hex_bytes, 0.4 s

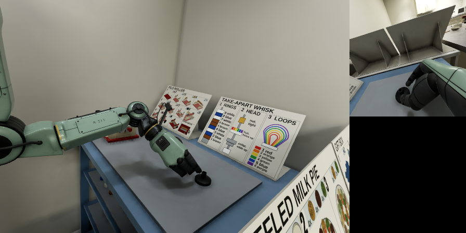R 105 296 529, 70 65 29, 34 5 -94, 15, tips 19 33 148, 20 80 150, 8 53 89, -14 48 79. Base. Camera 370, 3 25 97, 99 -13 0

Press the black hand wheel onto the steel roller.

82286882B7CA84A797E0A800800800800800800800800800800800800800800800
